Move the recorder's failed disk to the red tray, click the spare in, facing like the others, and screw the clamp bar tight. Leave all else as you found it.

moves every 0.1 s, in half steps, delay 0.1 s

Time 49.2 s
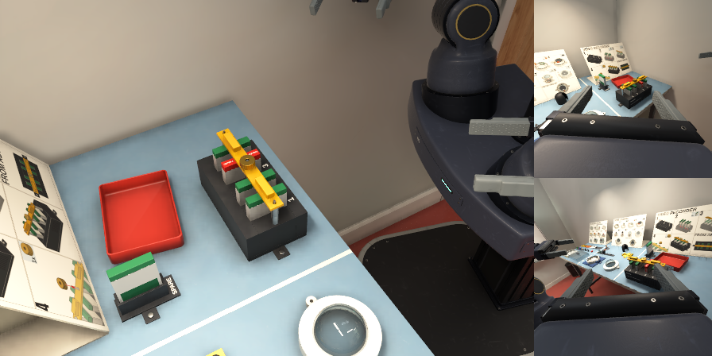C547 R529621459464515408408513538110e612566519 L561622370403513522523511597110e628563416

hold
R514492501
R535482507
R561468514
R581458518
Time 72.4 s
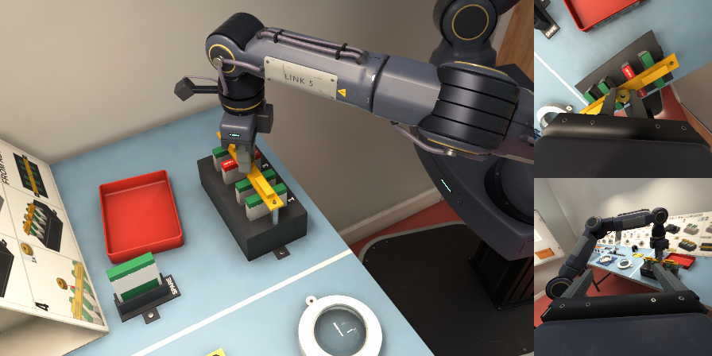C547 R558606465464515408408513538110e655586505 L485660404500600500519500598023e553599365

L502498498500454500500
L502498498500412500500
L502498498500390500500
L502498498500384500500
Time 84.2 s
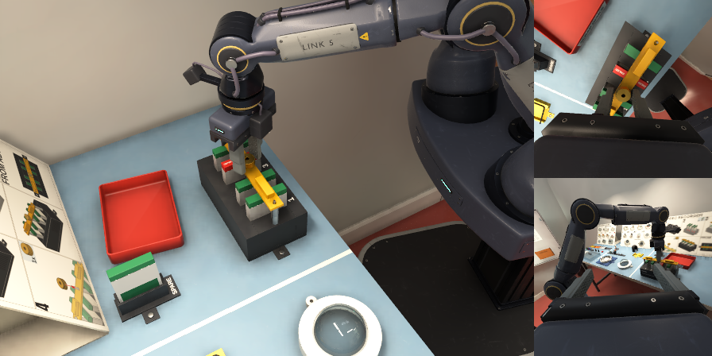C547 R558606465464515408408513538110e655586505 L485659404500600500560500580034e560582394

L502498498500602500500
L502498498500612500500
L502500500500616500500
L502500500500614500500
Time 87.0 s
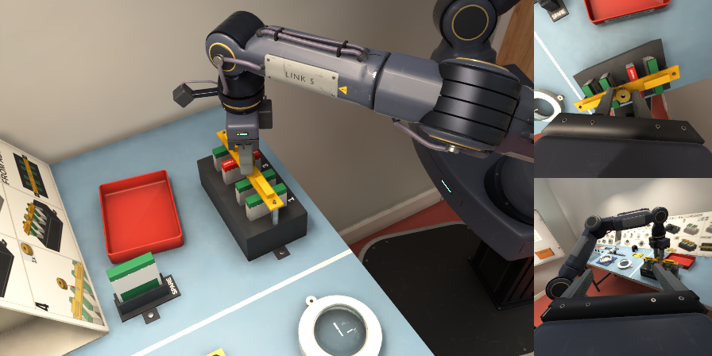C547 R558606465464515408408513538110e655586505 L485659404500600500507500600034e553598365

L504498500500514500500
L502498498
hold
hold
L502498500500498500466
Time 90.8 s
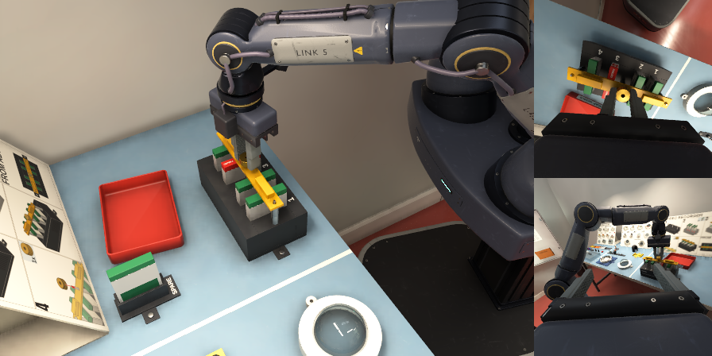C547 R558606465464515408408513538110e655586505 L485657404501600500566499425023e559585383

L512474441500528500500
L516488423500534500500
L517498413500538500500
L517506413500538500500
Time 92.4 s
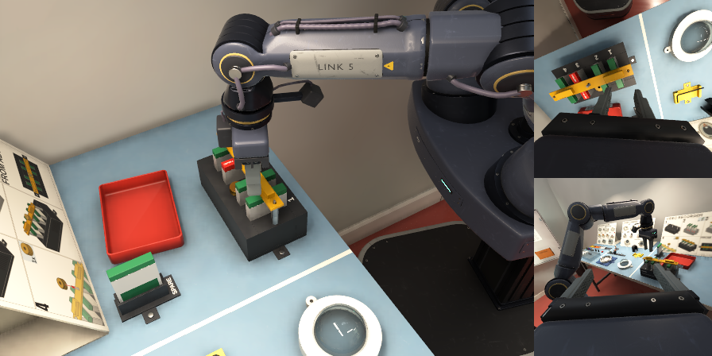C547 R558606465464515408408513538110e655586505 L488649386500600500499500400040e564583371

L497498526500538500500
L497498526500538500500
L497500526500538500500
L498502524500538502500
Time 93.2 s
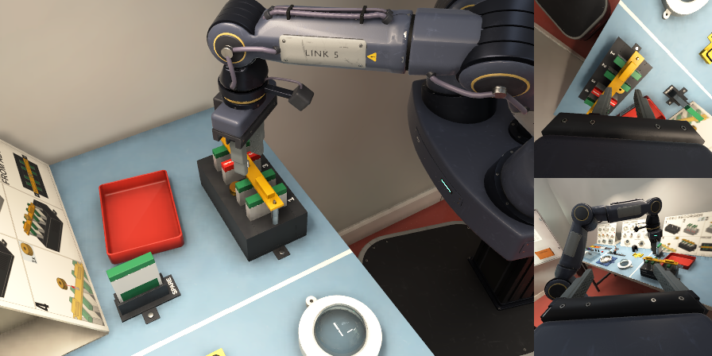C547 R558606465464515408408513538110e655586505 L486650397500600500447500415040e561585374

L498506524500538500500
L498508524500538500500
L498512522500538500500
L498514518500538500500
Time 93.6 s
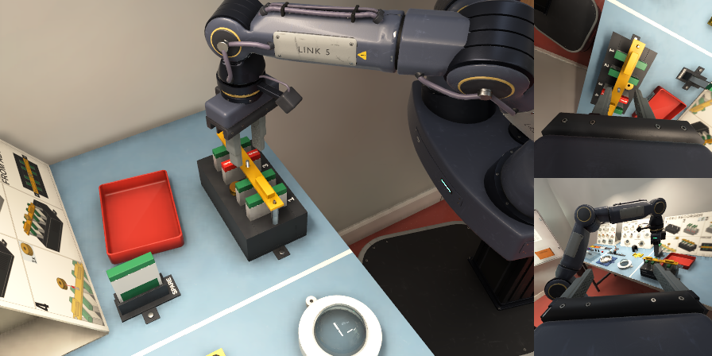C547 R558606465464515408408513538110e655586505 L486651401500600500428500431040e559587375

L501516512500534500500
L501518506500526502500
L502528502500516502500
L502534500
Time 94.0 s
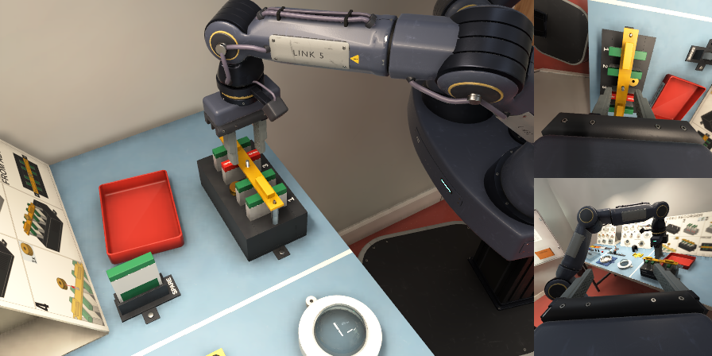C547 R558606465464515408408513538110e655586505 L485656404500600500413500452040e557588375

L502530500
L502516500
L502508500
L502504498
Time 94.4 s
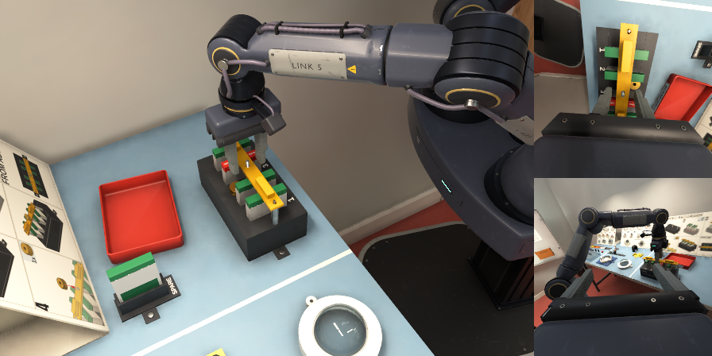C547 R558606465464515408408513538110e655586505 L485661404500600500412500453040e556589374

hold
hold
hold
L502498502500500500460
hold
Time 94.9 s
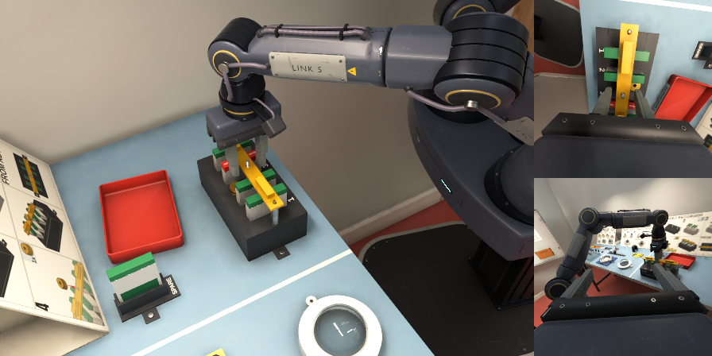C547 R558606465464515408408513538110e655586505 L485662404500600500412500453040e556590374

L502498500
hold
hold
hold
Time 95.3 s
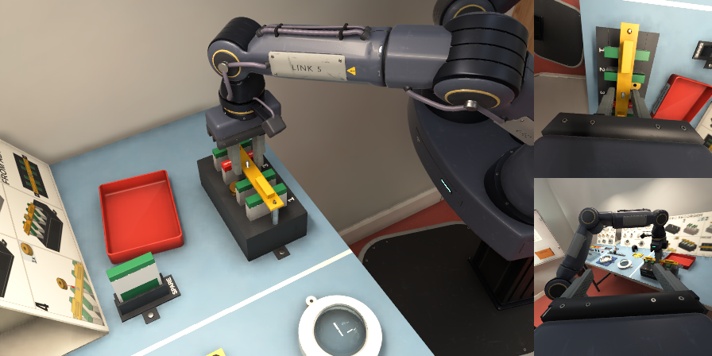C547 R558606465464515408408513538110e655586505 L485662404500600500412500453024e556590374

hold
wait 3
L502482500
L500464498
L493454489500504500500
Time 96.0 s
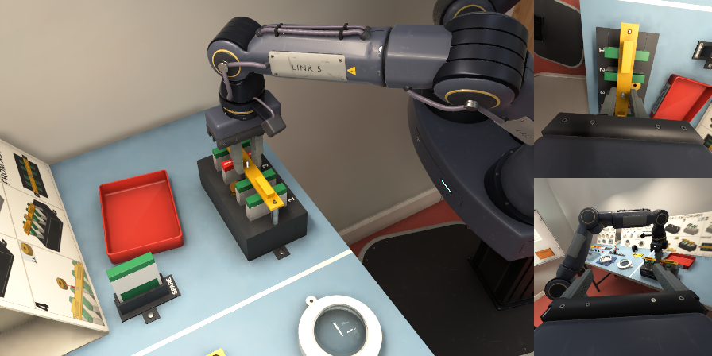C547 R558606465464515408408513538110e655586505 L485661404500600500412500452023e556589374

L482460476500506500500
L464490454500510500500
L448522437500512500500
L441546428500514500500
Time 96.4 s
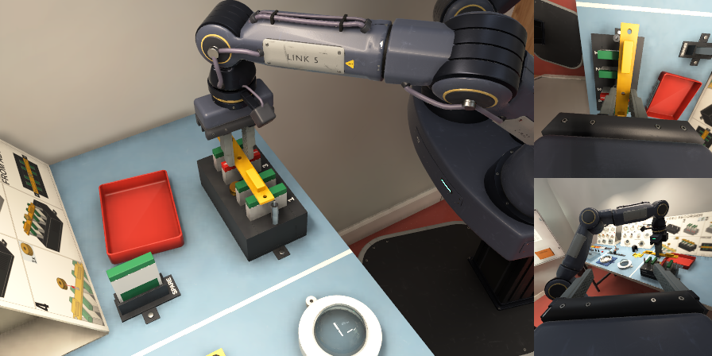C547 R558606465464515408408513538110e655586505 L479655397500600500409500458023e553594374

L443558430500514500500
L452568439500514502500
L459578448500514502500
L468588459498514502500
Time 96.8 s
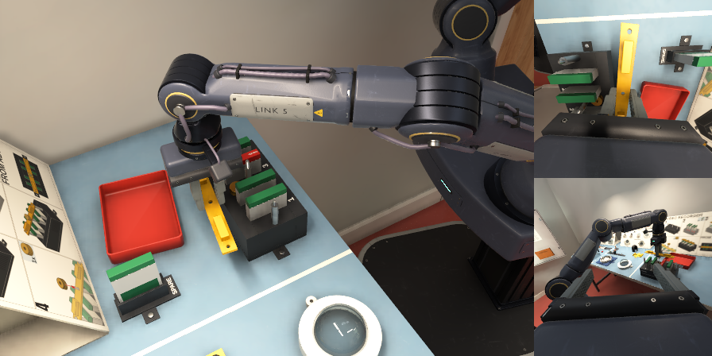C547 R558606465464515408408513538110e655586505 L468668384500600500406500467023e544608373

L476590474498514500500
L489574487500510500500
L496554496500506502500
L502534498500502502500
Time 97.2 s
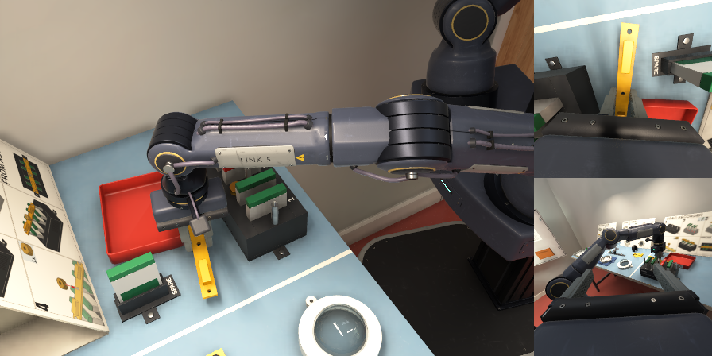C547 R558606465464515408408513538110e655586505 L463684379501600500403501475023e541616372

L502522500
hold
hold
hold
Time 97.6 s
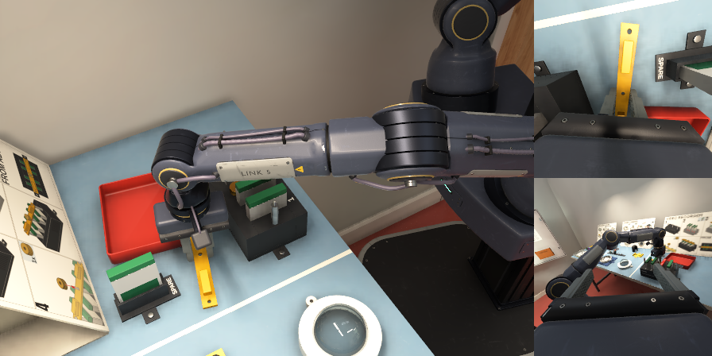C547 R558606465464515408408513538110e655586505 L463689378500600500403500476023e540618371

L502498500500500500512
hold
hold
hold
hold
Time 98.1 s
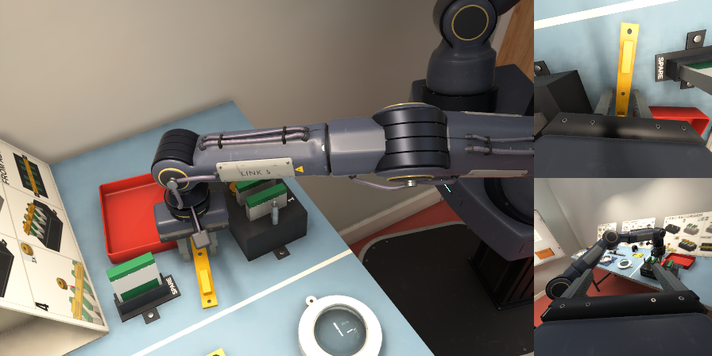C547 R558606465464515408408513538110e655586505 L463689378500600500403500476035e540618372

hold
L502490500498504500500
L504474498494508499500
L504460498488516499500
L506452501482526498500
L508452505478530498500e502478520
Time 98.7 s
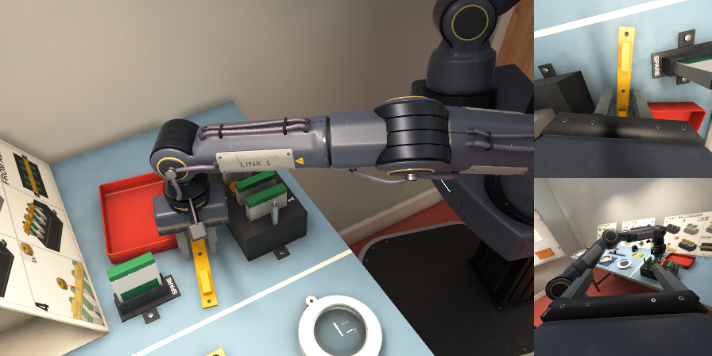C547 R558606465464515408408513538110e655586505 L464685378500600496402500482035e541616373

L509452507476532498500
L511456511476532500500
L513456513476532502500
L514458517478532504500
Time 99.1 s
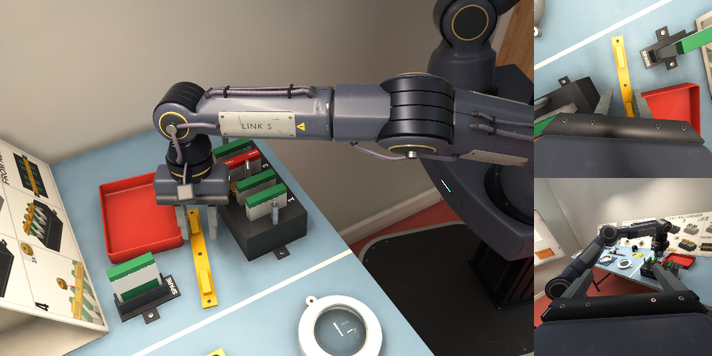C547 R558606465464515408408513538110e655586505 L465674380498597477400500507035e543607378

L516460522478532504500
L516462524477532506500
L517464528477532506500
L517466528479532508500
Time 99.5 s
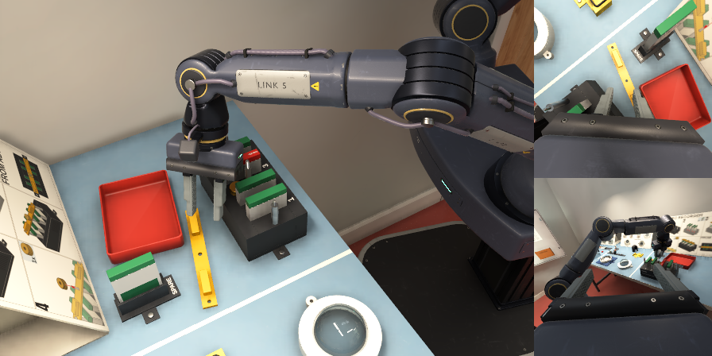C547 R558606465464515408408513538110e655586505 L468666385488592463405500531035e549597381

L517468530479532510500
L519470530479530510500
L519472534481530512500
L519472534481532512500
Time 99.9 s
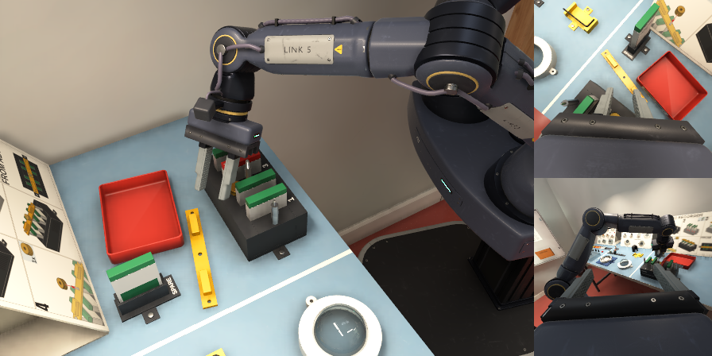C547 R558606465464515408408513538110e655586505 L471660391472584453414500552035e556588384

L519474534483532514500
L519474536483532514500
L518474538482532516500
L520476538484532517500
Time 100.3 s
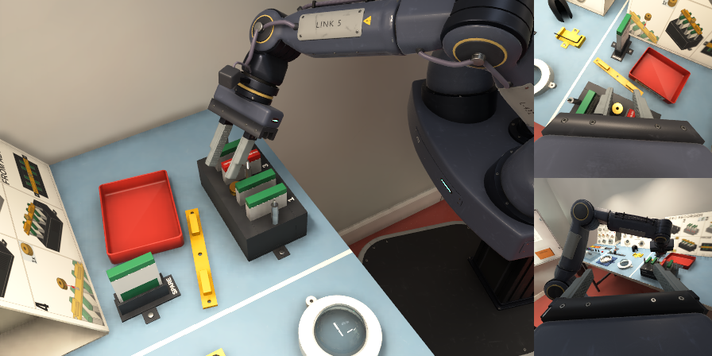C547 R558606465464515408408513538110e655586505 L474655398455575452427500568035e561582385

L520478540486532519500
L518486538488530519500
L515498532488526517500
L510510521493520511500
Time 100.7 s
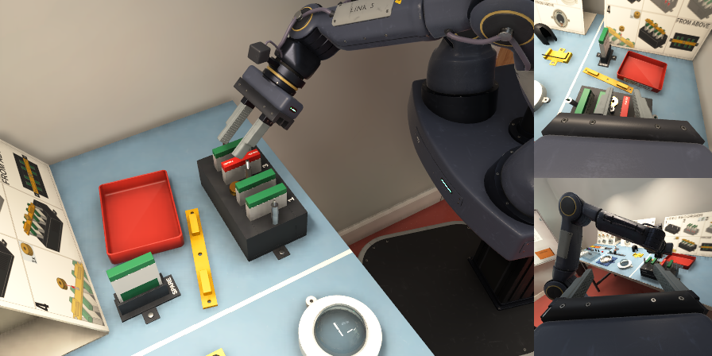C547 R558606465464515408408513538110e655586505 L478651407433561458446500584035e569576387

L507520511497510506500
L502520502500504502500
L500512500
hold
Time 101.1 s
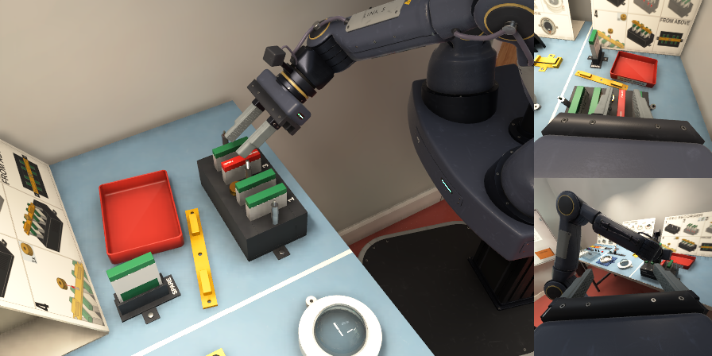C547 R558606465464515408408513538110e655586505 L479655409428558461453500588035e568576388

hold
hold
L502504500500500500486
L502512500e490508497
L502522498
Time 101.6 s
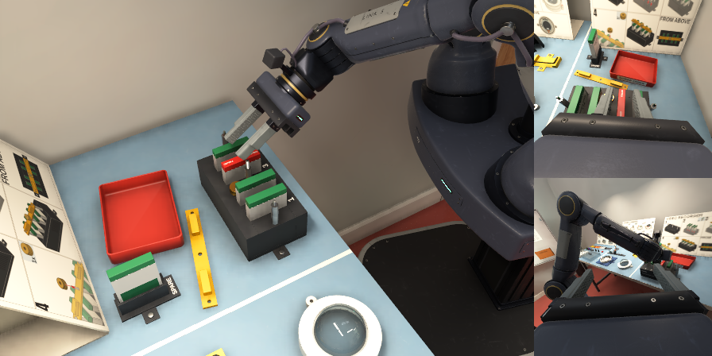C547 R558606465464515408408513538110e655586505 L479656409428558461453500588035e568576388

L502532498
L502542498
L502546498
L502536498
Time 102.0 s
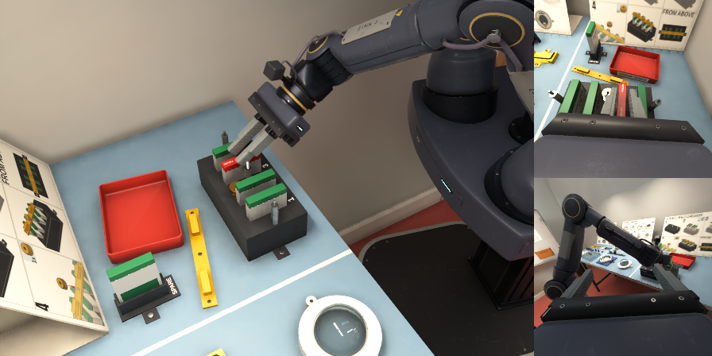C547 R558606465464515408408513538110e655586505 L479662409428558461453500588021e565579389

L502524500
L502510500
L502504500
hold
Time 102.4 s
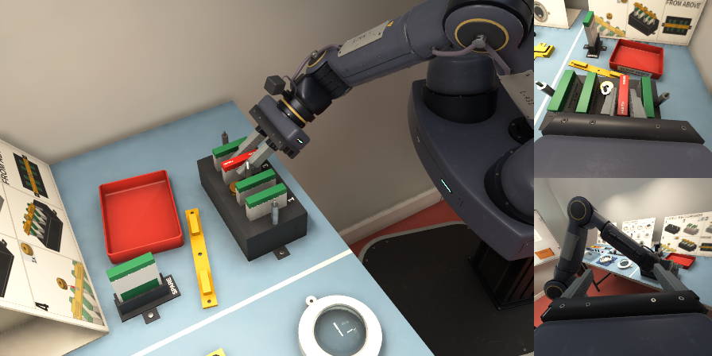C547 R558606465464515408408513538110e655586505 L479668409428558461453500588021e562581390

hold
hold
L500498498500500502479
hold
L502500500
